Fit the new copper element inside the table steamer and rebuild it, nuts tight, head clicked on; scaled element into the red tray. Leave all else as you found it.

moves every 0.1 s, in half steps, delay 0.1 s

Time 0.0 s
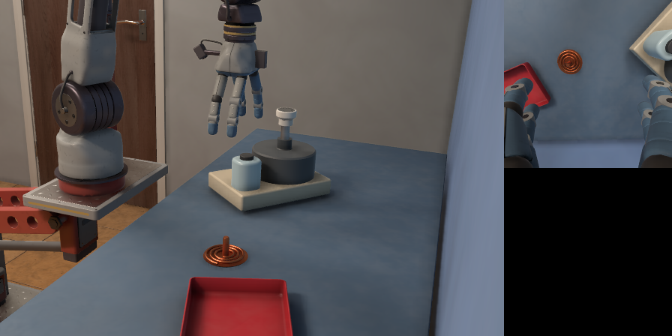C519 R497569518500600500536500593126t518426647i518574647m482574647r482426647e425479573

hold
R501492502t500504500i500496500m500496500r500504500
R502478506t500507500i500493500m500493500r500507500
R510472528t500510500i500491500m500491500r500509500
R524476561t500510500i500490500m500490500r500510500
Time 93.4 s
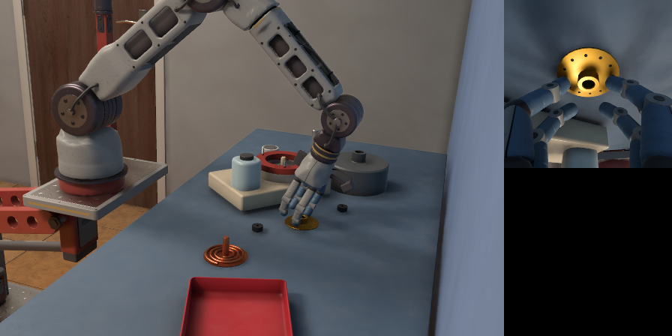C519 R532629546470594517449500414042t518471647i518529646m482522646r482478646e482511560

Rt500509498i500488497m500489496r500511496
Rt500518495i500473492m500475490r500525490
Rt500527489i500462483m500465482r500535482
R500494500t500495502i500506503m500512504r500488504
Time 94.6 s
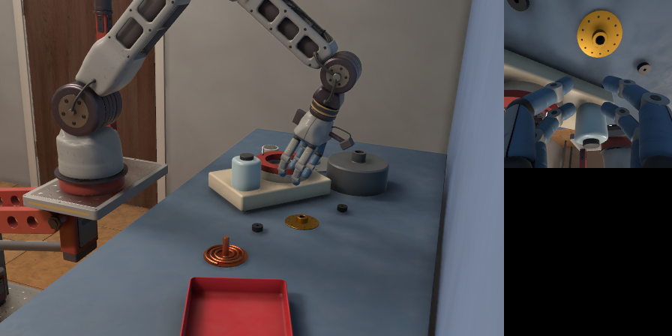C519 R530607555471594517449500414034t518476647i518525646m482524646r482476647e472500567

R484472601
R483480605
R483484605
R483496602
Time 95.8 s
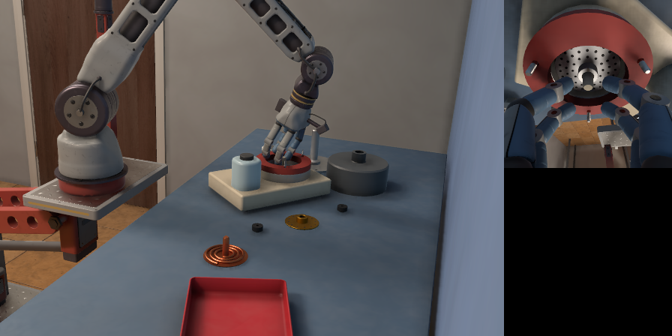C519 R524612594470594517449500414033t518476647i518525646m482524646r482476647e468495585

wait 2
Rt500504500i500497500m500497500r500503500
Rt500506500i500495500m500495500r500505500
Rt500506500r500505500
Rt500506500i500496500m500495500r500505500
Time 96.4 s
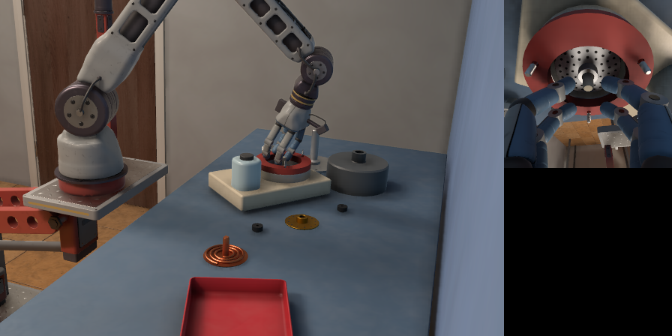C519 R524612594470594517449500414028t518479647i518523646m482522646r482478647e468495585

Rt500506500i500496500m500495500r500505500
Rt500506500i500496500m500495500r500505500
Rt500506500i500496500m500495500r500505500
Rt500506500i500495500m500495500r500505500
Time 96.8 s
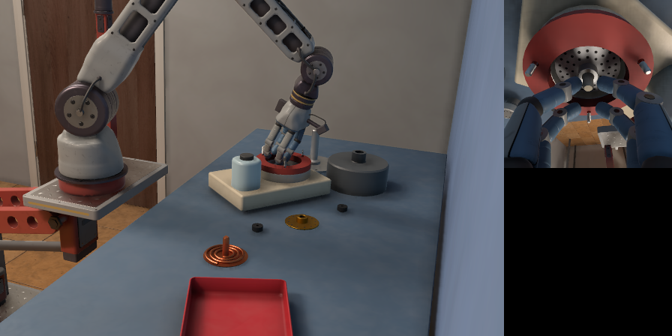C519 R524612594470594517449500414015t518487647i518518646m482516647r482484647e468495585

Rt500500499m500495500r500505500
Ri500495500m500495500r500505500
Ri500501500m500495500r500505500
Ri500501500m500495500r500505500
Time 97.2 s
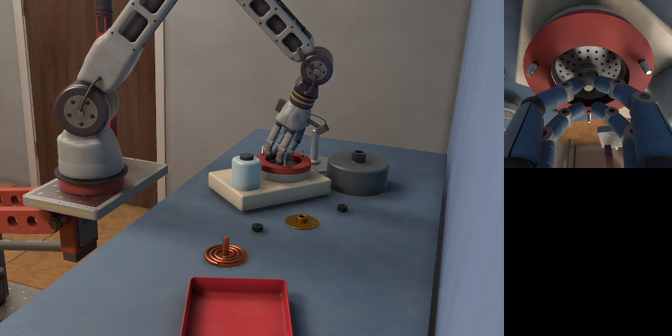C519 R524612594470594517449500414011t518487647i518514647m482511647r482489647e468495585

Rm500495500r500505500
Rt500508497i500487495m500490495r500510495
Rt500516493i500475489m500479488r500521488
Rt500522488i500468482m500471480r500529480
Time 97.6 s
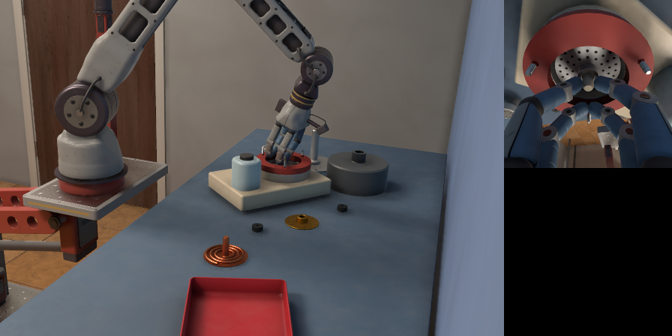C519 R524612594470594517449500414010t518488646i518514646m482506647r482494647e468495585

R502492499
R502480499t500522489m500472482r500528482
R502468499
R500458500
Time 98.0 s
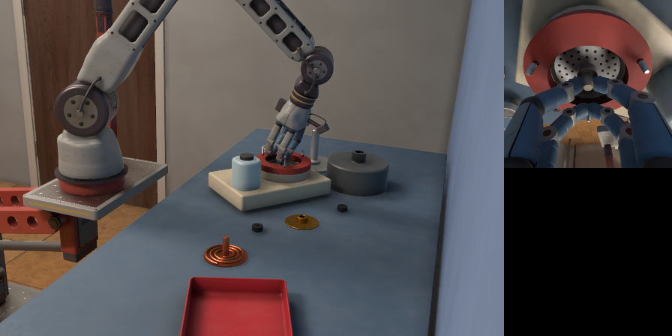C519 R524611594470594517449500414006t518489646i518512646m482505645r482495645e468495585

R500450500
R500440500
R501432492
R498422478
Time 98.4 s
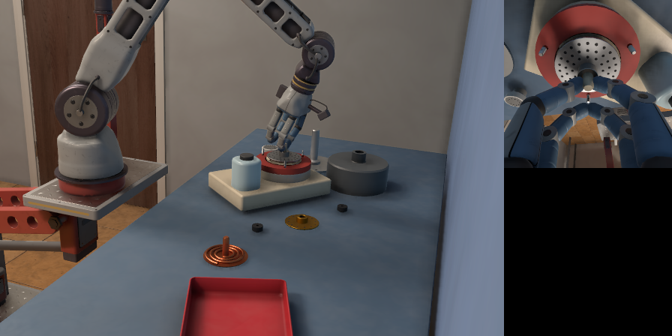C519 R524602594471594518449500414006t518490646i518512646m482505645r482495645e463492585

R492422452
R486438423
R483468400
R481494392
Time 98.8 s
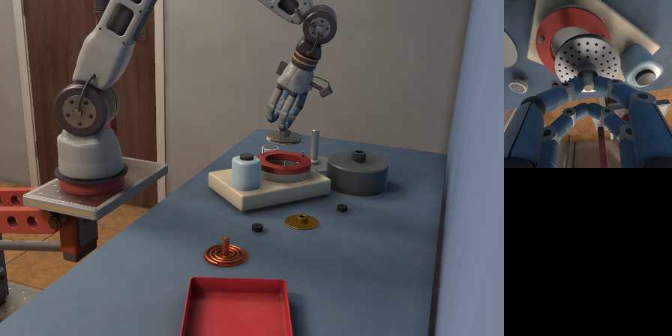C519 R522587585471594517449500414006t518490646i518512646m482505645r482495645e456488582

R480512387
R479518386
R479520386
R480520387
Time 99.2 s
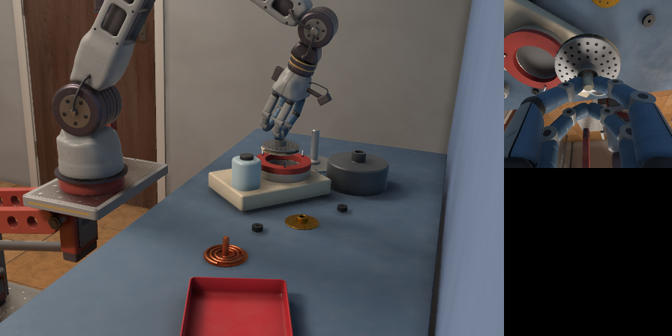C519 R518588562471594518449500414006t518490646i518512646m482505645r482495645e455488574

R480520387
R480520387
R480518387
R480520387
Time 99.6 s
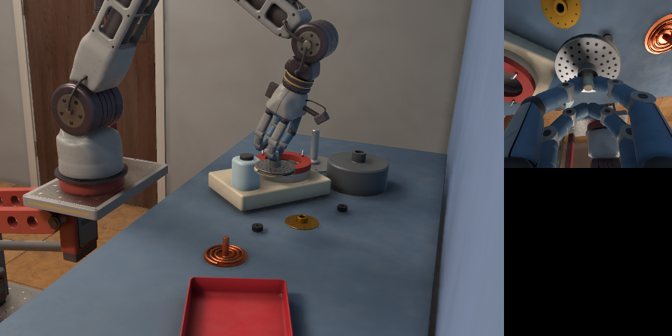C519 R514592539471594518449500414006t518490646i518512646m482505645r482495645e456491564

R480520387
R480520387
R480518387
R480520387
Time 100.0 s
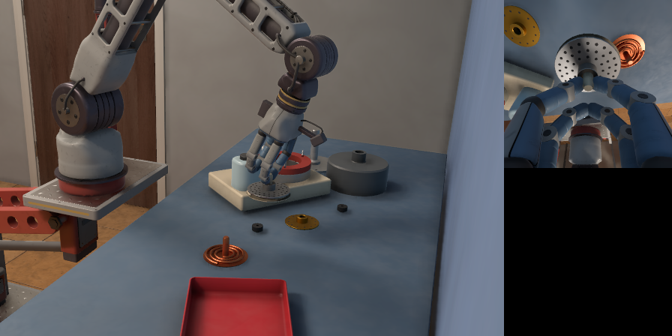C519 R510596516470594518449500414006t518490646i518512646m482505645r482495645e458495553

R480520387
R480520387
R480520387
R480520387500500500500
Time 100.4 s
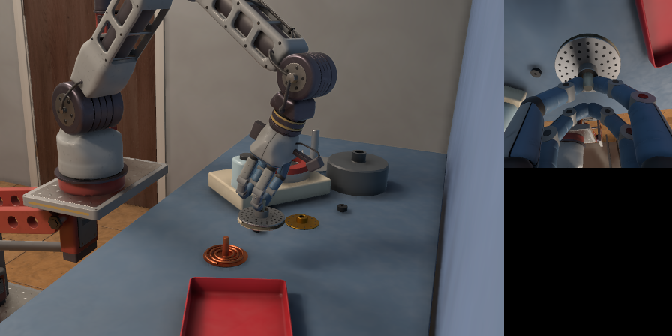C519 R505600493470594518449500414006t518490646i518512646m482505645r482495645e460503540

R480520387
R480520387
R481522392
R482526399
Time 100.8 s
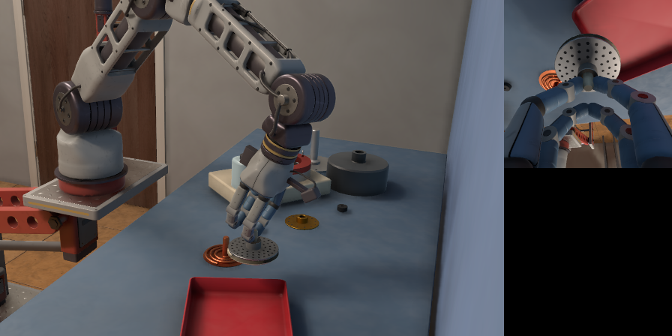C519 R501605470470594518449500414006t518490646i518512646m482505645r482495645e462514526

R486532423
R493534457
R499526486
hold
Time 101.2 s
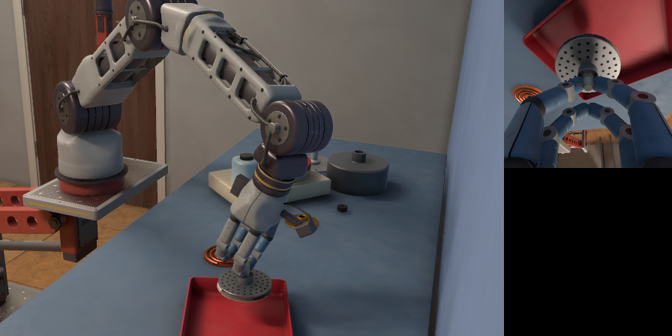C519 R498611454470594518449500414006t518490646i518512646m482505645r482495645e463525515

hold
R500498500
hold
R496504498
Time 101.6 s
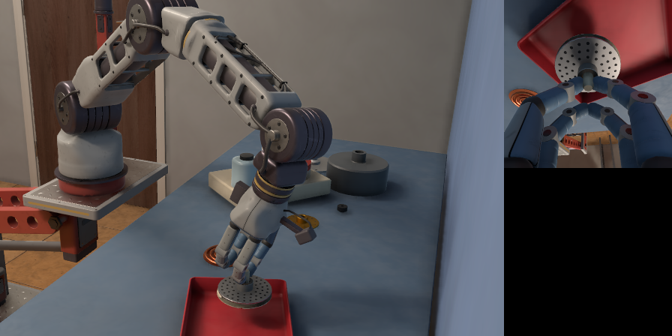C519 R498612453470594518449500414006t518490646i518512646m482505645r482495645e463526515

R488514495
R485530491
R491544495
R499546498
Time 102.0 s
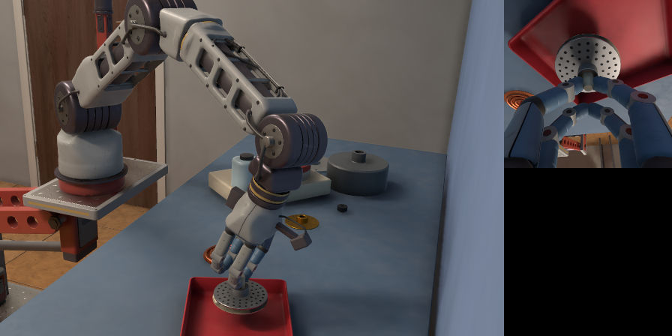C519 R496615452470594518449500414006t518490646i518512646m482505645r482495645e462526514

R500536500499500498500
R500520500
hold
hold
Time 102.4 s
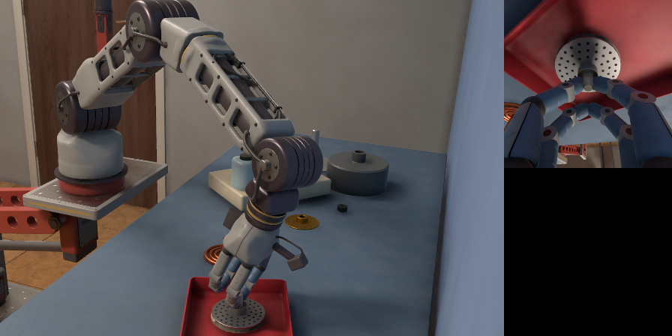C519 R496623452471594517449500414006t518490646i518512646m482505645r482495645e463529512

R500502500t500516492i500476489m500478488r500522488
Rt500506498i500491497m500492497r500508497
Rt500499500i500500501m500501500r500499500
Ri500501500
Rt500500499m500500499r500500499
Rt500500499i500501499m500500499r500500499
Rt500498500i500503500m500502500r500498500
Rt500493500i500508500m500508500r500492500
Rt500489501i500513501m500513501r500487501
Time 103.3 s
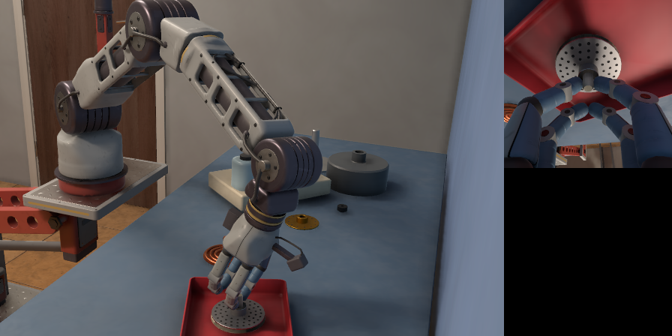C519 R496623452471594517449500414011t518487646i518514646m482508646r482492646e463529512

R500500500t500490501i500517501m500515501r500485501
Rt500495500i500507500
Ri500501500
R500500500i500496500
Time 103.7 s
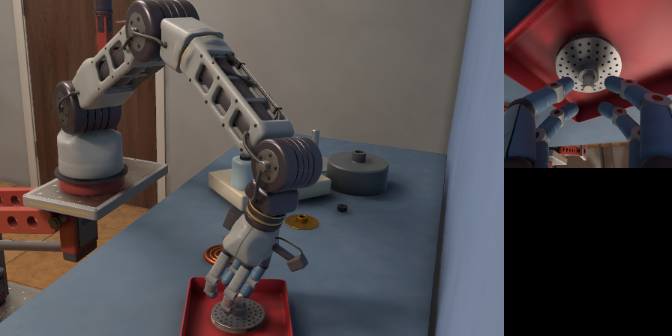C519 R496623452471594517449500414037t518476647i518529647m482522647r482478647e463529512

R500506500
R500512500
R502518499
R503516500
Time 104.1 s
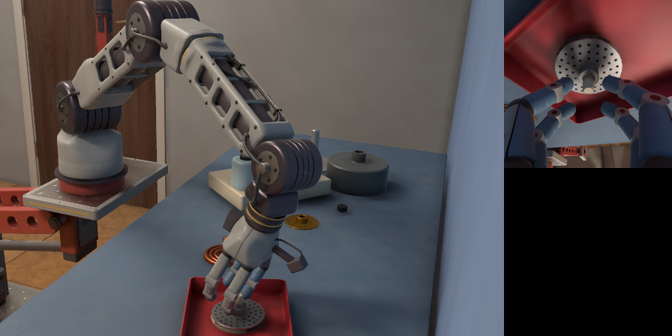C519 R496624452471594517449500414033t518476646i518525647m482524647r482476647e463529512

hold
R500504500
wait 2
Rt500501500i500499500m500498500r500502500
Rt500505500i500496500m500495500r500506500
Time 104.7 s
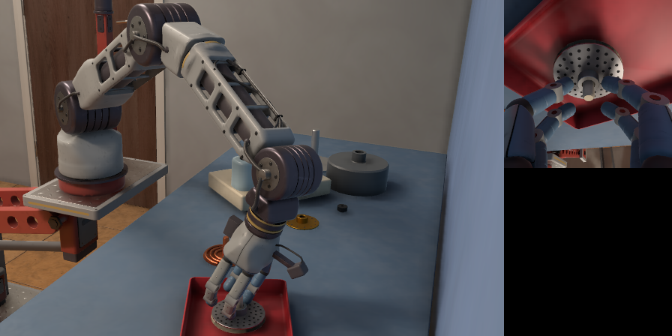C519 R496626452471594517449500414033t518476646i518524646m482524647r482476647e463530512

Rt500508500i500492500m500491500r500509500
Rt500505500i500490500m500495500r500506500
Rt500505500i500496500m500495500r500506500
Rt500503499m500497499r500503499
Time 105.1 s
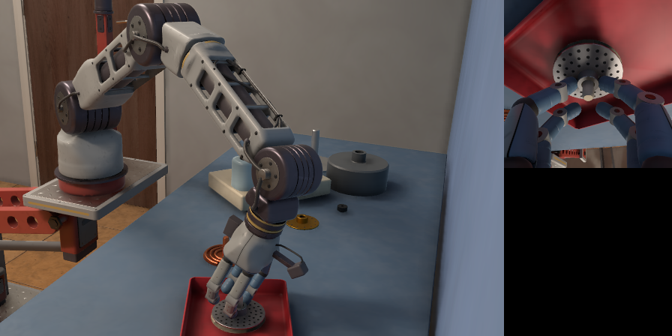C519 R496626452471594517449500414023t518481647i518519647m482517647r482483647e463530512

Rt500508497i500492497m500491496r500509496
Rt500511495i500485494m500486494r500514494
R498502501t500512495i500484493m500487494r500513494
R498490501t500512496i500483494m500491497
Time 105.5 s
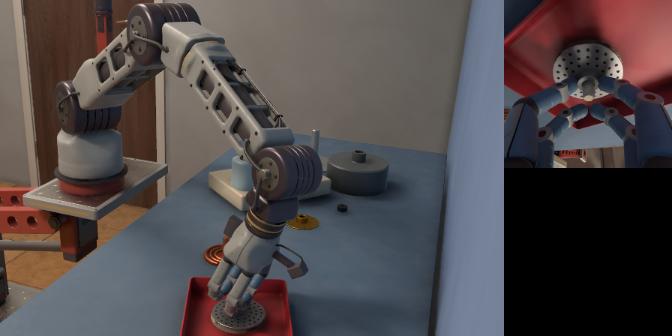C519 R496626452471594517449500414021t518482646i518519646m482507643r482494643e463530512

R500478500
R500466500t500508497i500489497m500499500r500501500
R500462500t500505498i500493498m500503501r500497501
R501454502r500498501
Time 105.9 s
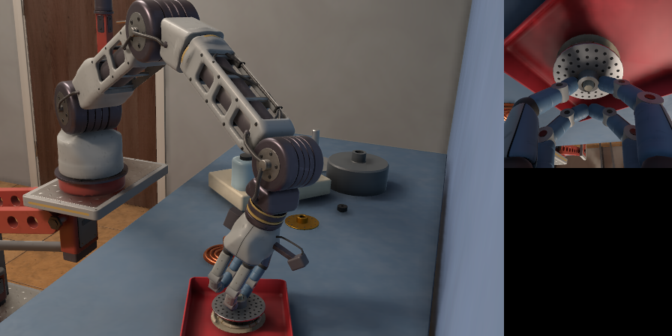C519 R496622452471594517449500414021t518482646i518519646m482507643r482494643e463529512

R501454507m500502501
R495460535
R492468566
R490478591
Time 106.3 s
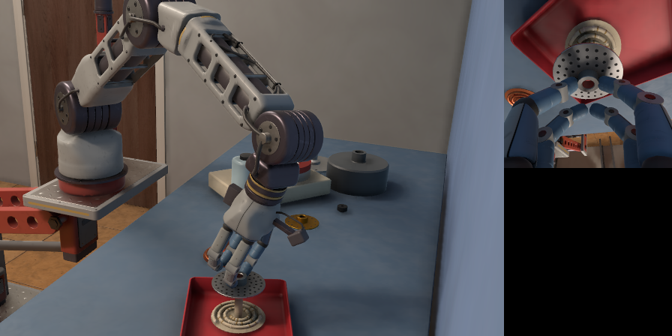C519 R495613456471594517449500414021t518482646i518519646m482509644r482492644e461523516

R488490605
R488496611t500507498i500491497m500498499r500501500
R488498611501500502500t500508497i500489496m500496498r500503499
R486496609t500509497i500487496m500495498r500504498
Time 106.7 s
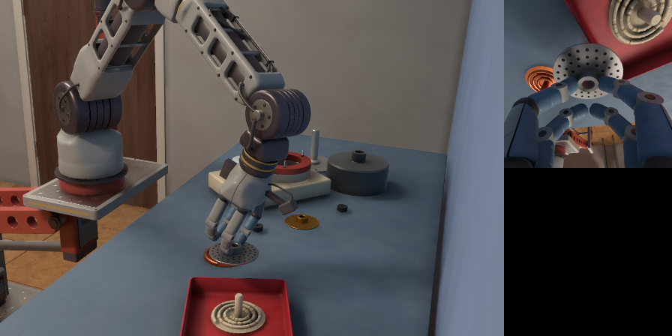C519 R493611478471594517449500414021t518482646i518519646m482508644r482492644e458508529

R485498608t500510496i500486495m500495498r500505498
R487502601t500512496i500484495m500494498r500506498
R490512589i500484494m500494497r500507497
R494520556
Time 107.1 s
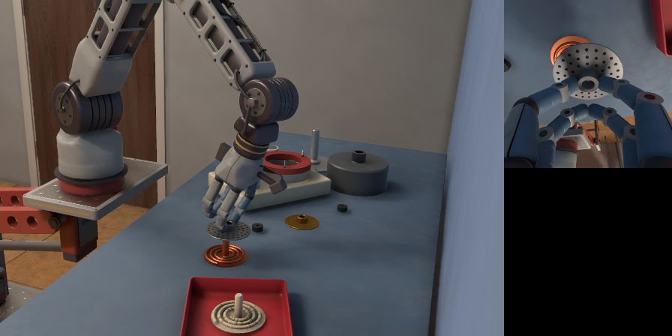C519 R491612499470594517449499414020t518483646i518519646m482506643r482494643e455498541

R497526525t500510496i500486495m500496498r500504498
R501518507t500506498i500491497m500501501r500499500
Rt500505498i500493498m500503501r500497501
R500500500
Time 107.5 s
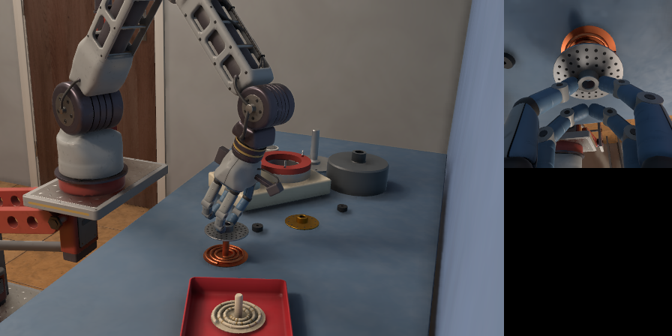C519 R490615505470594517449500414021t518482647i518519646m482507643r482493643e455497544

hold
R499502498
R500510497
R502518496
R502526496
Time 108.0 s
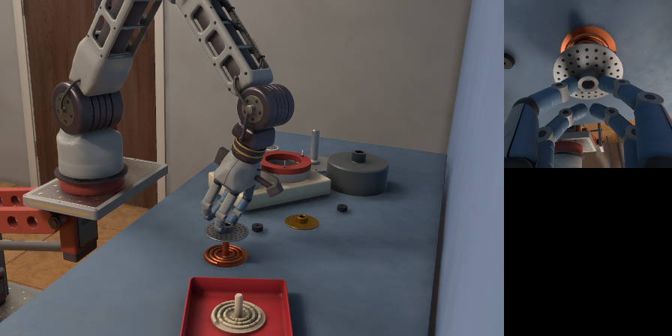C519 R490616504470594517449500414021t518482646i518519646m482509644r482492644e455498543

R500530497
R500532500
R500532500
R500528500499500498500
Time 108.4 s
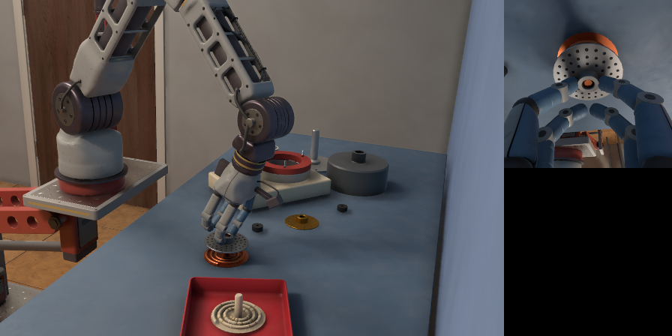C519 R490622504470594518449500414021t518482646i518519646m482509644r482492644e458500541

R500524500
hold
R500506500
hold
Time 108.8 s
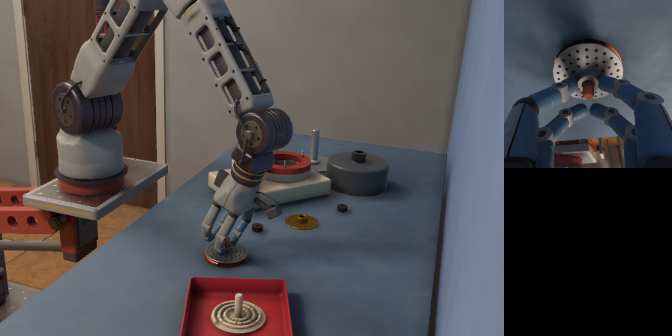C519 R490627504471594517449500414021t518482646i518519646m482509644r482492644e459502539

hold
Rt500503499i500496499
Rt500500499i500499500
Rt500499500i500501500m500501500
Rr500499500
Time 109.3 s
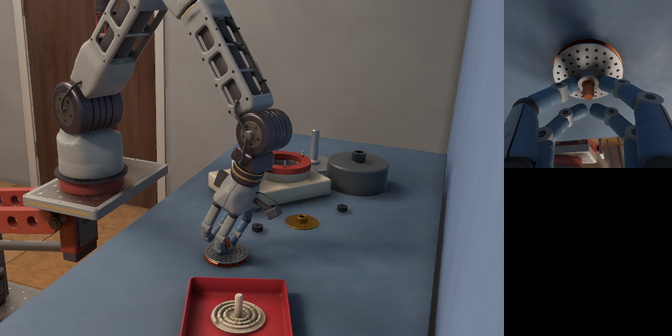C519 R490627504471594517449500414022t518481646i518520647m482509644r482492644e459502540

Rt500499500i500501500m500502500r500498500
Rt500499500i500501500m500502500r500497500
Rt500497500i500503500m500504500r500496500
Rm500505501r500495501
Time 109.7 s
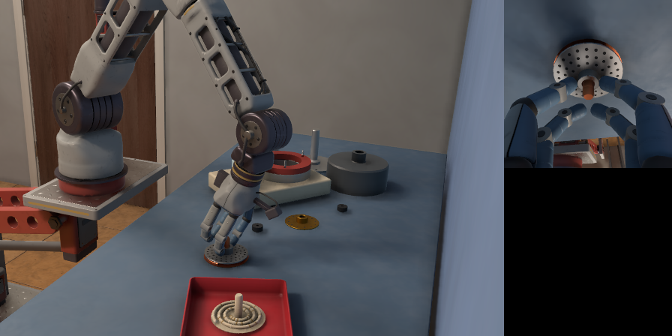C519 R490627504471594517449500414025t518480647i518521647m482511644r482490644e459502540

Rm500508502r500492502
Ri500500499m500507502r500492502
R500496500i500499500m500506502r500493502
R500490500m500504501
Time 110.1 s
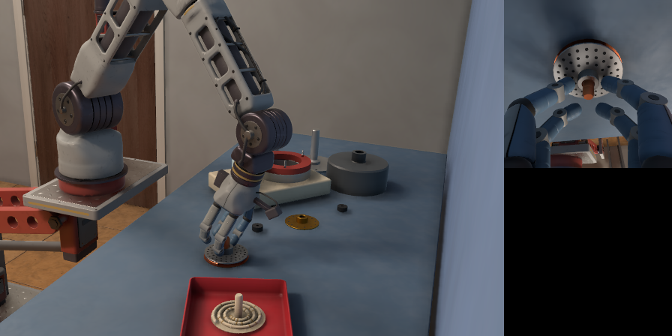C519 R490627504471594517449500414030t518477647i518524647m482518645r482482645e459502540

R500484500
R500482500
R500486500r500499500
hold
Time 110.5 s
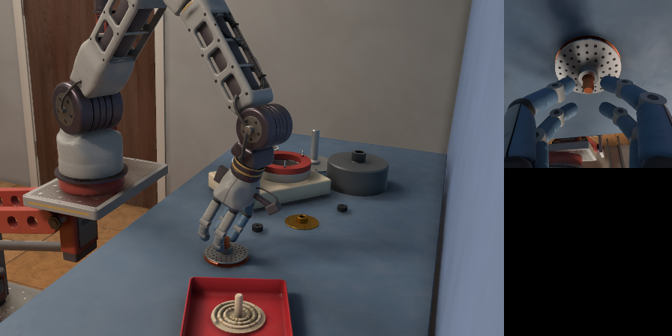C519 R490624504471594517449500414029t518477647i518523647m482522646r482479647e458501540

hold
hold
Rt500504500i500496500m500497500r500504500
Rt500505500i500495500m500495500r500505500
Rt500505500i500494500r500505500
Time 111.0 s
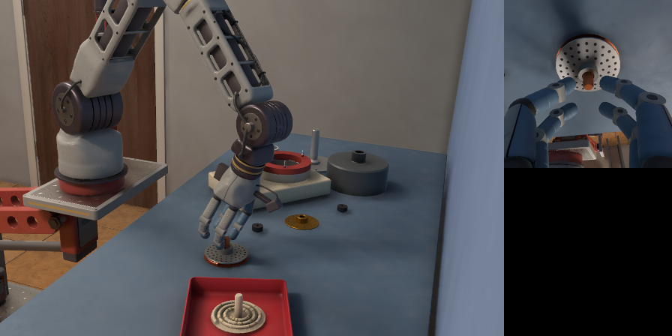C519 R490623504471594517449500414026t518479647i518521647m482521646r482479647e458500541

Rt500505500i500494500m500495500r500505500
Rt500505500i500494500m500495500r500505500
Rt500505500i500494500m500495500r500505500
Rt500505500i500494500m500495500r500505500
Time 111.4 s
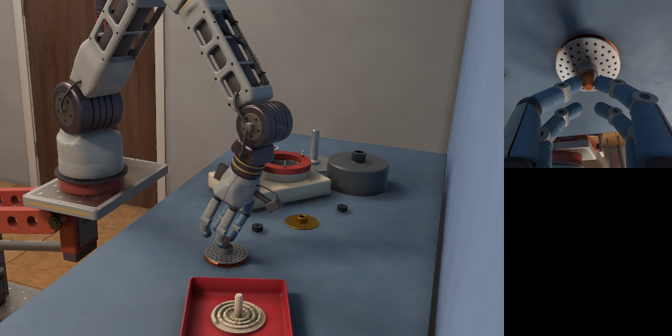C519 R490623504471594517449500414012t518486647i518514647m482515646r482485647e458500541

Rt500503500i500500499m500495500r500505500
Rt500500499i500500499m500495500r500505500
Rm500495500r500505500
Rm500495500r500505500
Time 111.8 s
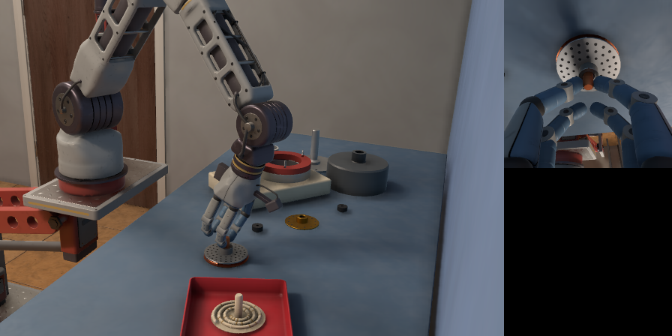C519 R490623504471594517449500414011t518487647i518514647m482509647r482491647e458500541

Rt500504499i500494498m500496498r500505498
Rt500512495i500482492m500485491r500516491
Rt500520491i500472485m500474484r500526483
R500494500t500522489i500469482m500472482r500529481
R500484500
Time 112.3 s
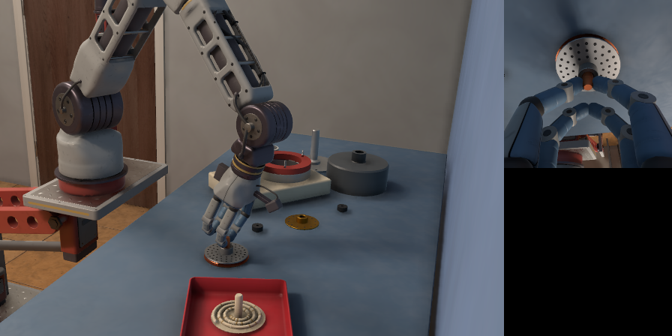C519 R490624504471594517449500414007t518489646i518512646m482506645r482495645e458500541

R500464500m500472483
R501442502
R504418507
R508402516
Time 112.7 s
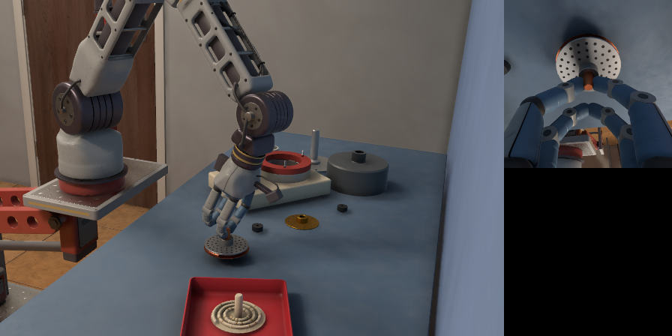C519 R490617504471594517449500414007t518490646i518512646m482505645r482496645e455498543

R519402533
R533418556
R542442577
R549466589
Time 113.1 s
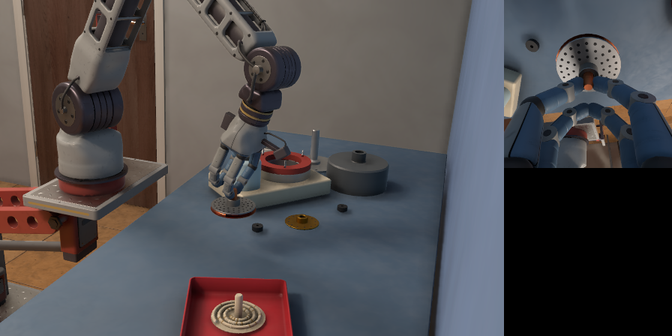C519 R494598511471594517449500414007t518490646i518512646m482505645r482496645e450491552

R550480596
R550486602
R545486603
R545488603
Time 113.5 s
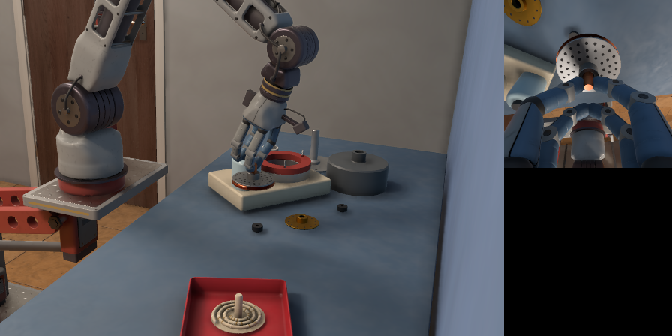C519 R504593530471594517449499414007t518490646i518512646m482505645r482496645e451489562

R541486604
R539486605
R535486606
R535488606
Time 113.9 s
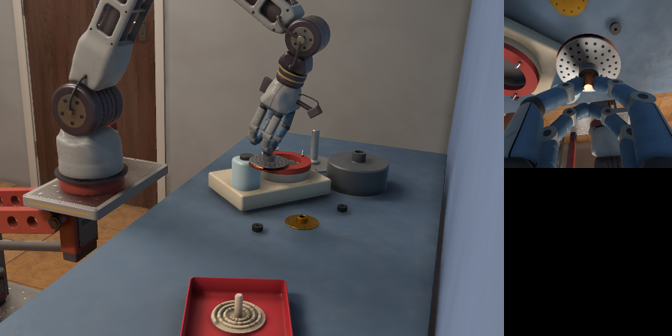C519 R513590551471594517449499414007t518490646i518512646m482505645r482496645e453488570

R531486607
R529486608
R526490608
R523500607
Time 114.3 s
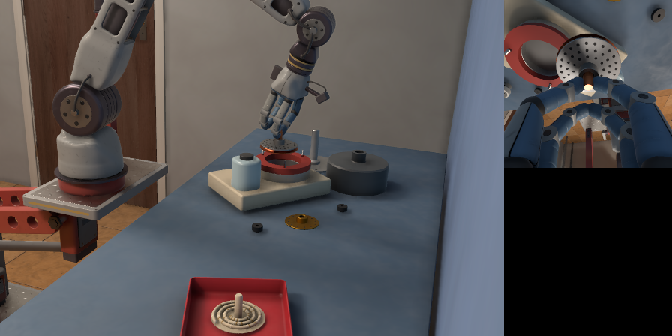C519 R519588573471594517449500414007t518490646i518512646m482505645r482496645e454487578

R519524593
R513554567
R508568538
R503554516
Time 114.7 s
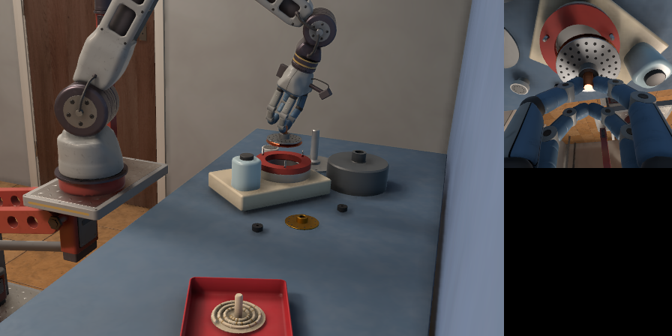C519 R524592592471594517449500414007t518490646i518512646m482505645r482496645e459489585

R501530504
R500512500
R500502500500500500500
hold
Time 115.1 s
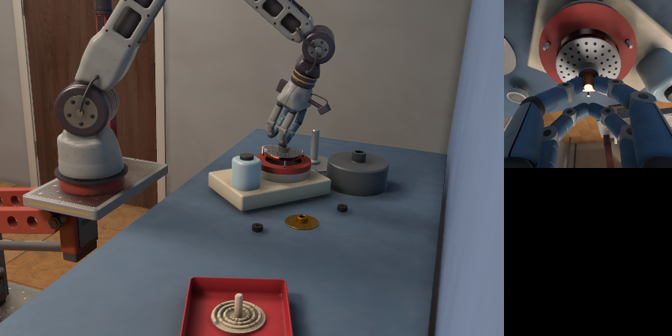C519 R524600594471594517449500414007t518490646i518512646m482505645r482496645e462491585

hold
hold
R502508499
R502518499
